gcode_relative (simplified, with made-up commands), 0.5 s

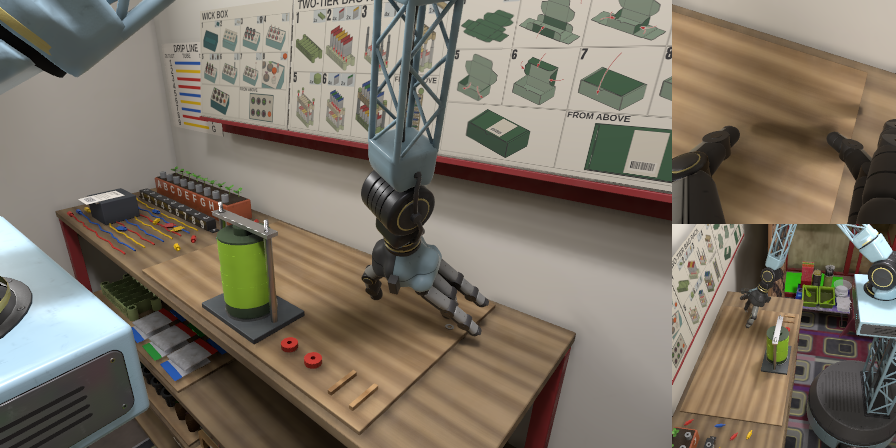R 698 -40 827, 43 13 -89, 25 -97 -2, 119, tips 0 -73 176, 30 124 157, 0 70 178, -30 124 157. Base. Camera 81 -400 1275, 69 62 -38, 66 -75 -2

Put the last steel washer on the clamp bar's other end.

G91 G1 X5.8 Y-16.2 Z3.4 A-1.8 B5.0 C17.3 S85.7
M100 (thumb) 0.0 9.0 0.0
M100 (middle) 0.0 -18.1 -0.1
